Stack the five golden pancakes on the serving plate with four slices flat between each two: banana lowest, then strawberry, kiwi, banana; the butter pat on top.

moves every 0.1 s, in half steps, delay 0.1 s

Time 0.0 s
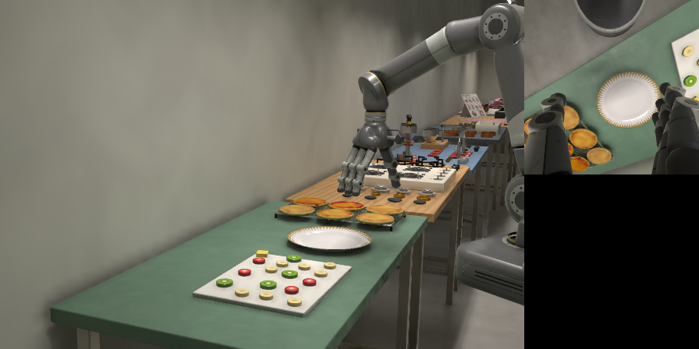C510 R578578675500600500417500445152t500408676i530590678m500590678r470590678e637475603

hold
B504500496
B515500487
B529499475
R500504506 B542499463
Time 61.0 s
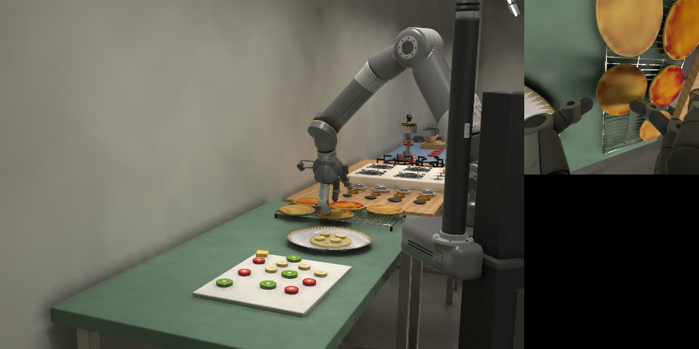C510 R557608740514594531538466586060t500457667i530625657m500540669r470618663e602484661

R500502500r500505496
R501510502r500505496
R501522504r500505496
R500538506r500503497e491514521
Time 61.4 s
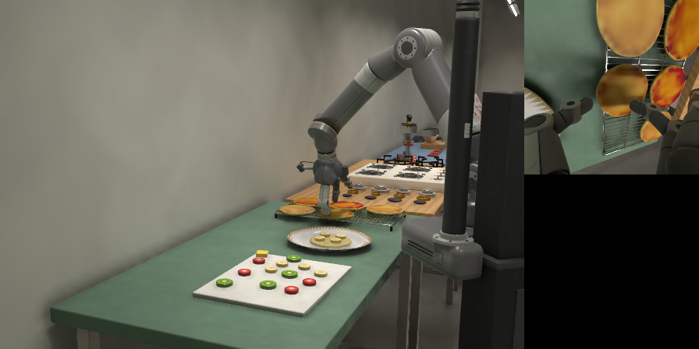C510 R557612741514594531538466586060t500457667i530625657m500540669r470623659e601485662

R503544510
R506534515
R507516517
R509504518
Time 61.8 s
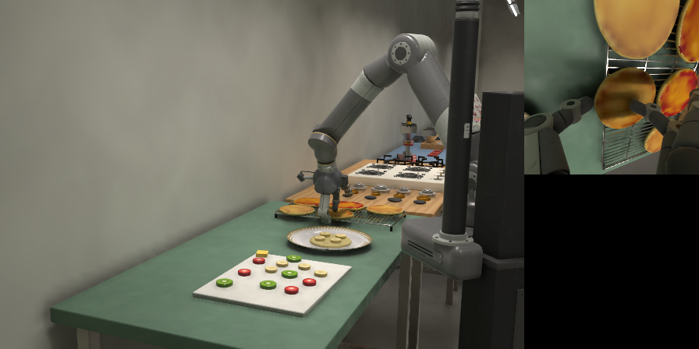C510 R559618744514594531538466586060t500457667i530625657m500540669r470624657e599488667

R509500516t500502497m500497496
R505500509t500502499i500499501m500497499
R501498502t500503499i500494505m500497499r500495505
R499500498i500493506m500498500r500493506
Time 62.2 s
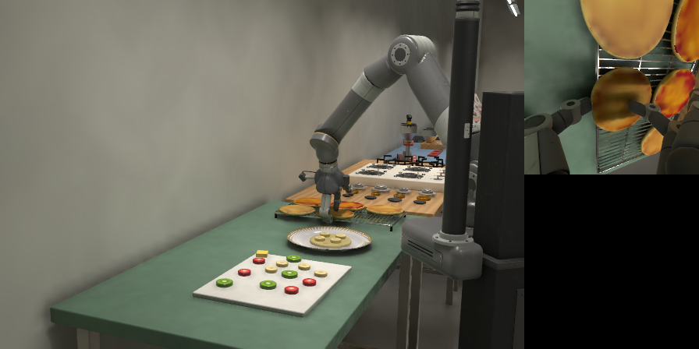C510 R559618746514594531538466586056t500459666i530623658m500538667r470624658e600489668

R499502498t500503496i500501499m500497494r500501499
Rt500503496m500501500
Rt500501500i500501500m500499500r500500499
Rt500501497i500502498m500497496r500502498
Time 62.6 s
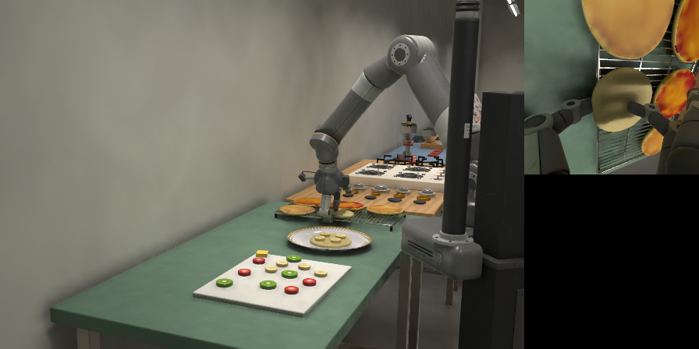C510 R559618746514594531538466586051t500462662i530623658m500537666r470623659e599489668

Rt500502496m500497495
R499500498t500503496i500502498m500498496
Rt500499501i500501499m500501500
R500500500t500501499i500496504m500498498r500496504
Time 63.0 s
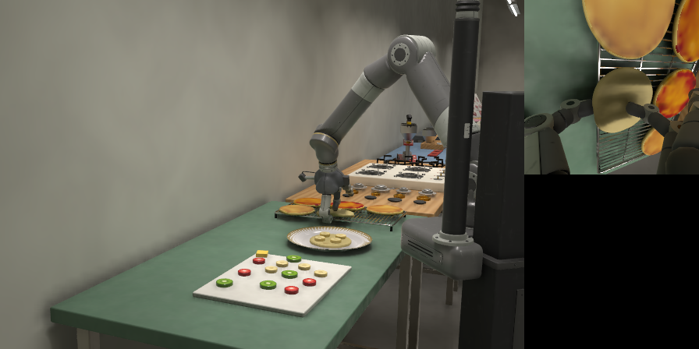C510 R559618745514594531538466586046t500464659i530624657m500533661r470624657e599489667

Rt500500501i500501500m500499499r500501500
Ri500498502m500496498r500497502
R500498500t500502499i500502498m500498500r500501499
R499496498t500504499m500496501r500502498
